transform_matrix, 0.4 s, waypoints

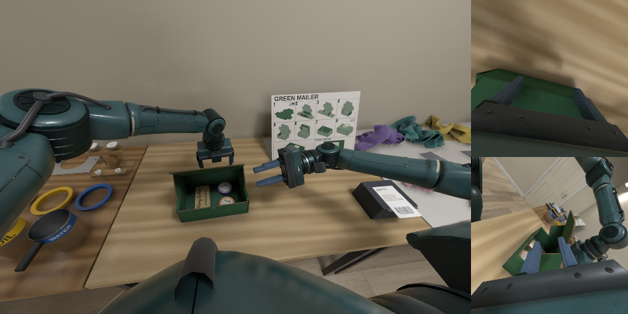R 386 -134 186, -5 98 -18, 42 19 89, 34. L 539 -17 96, 14 0 -99, 3 -100 0, 99. Base. Head -10 43. Camera 111 -15 535, 72 -13 -68, -18 -98 0
right matrix: -0.905 0.421 -0.053 0.386 0.030 0.189 0.982 -0.134 0.423 0.887 -0.184 0.186; gripper: 0.034
left matrix: 0.989 0.033 0.141 0.539 0.033 -0.999 0.004 -0.017 0.141 0.001 -0.990 0.096; gripper: 0.099
base: 0.000 0.000 0.000
head: -0.176 0.750

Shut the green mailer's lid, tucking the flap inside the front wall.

right matrix: -0.763 0.646 0.018 0.376 0.016 -0.009 1.000 -0.122 0.646 0.763 -0.003 0.201
left matrix: 0.917 -0.011 0.399 0.535 -0.009 -1.000 -0.006 -0.020 0.399 0.002 -0.917 0.075
head: -0.173 0.749
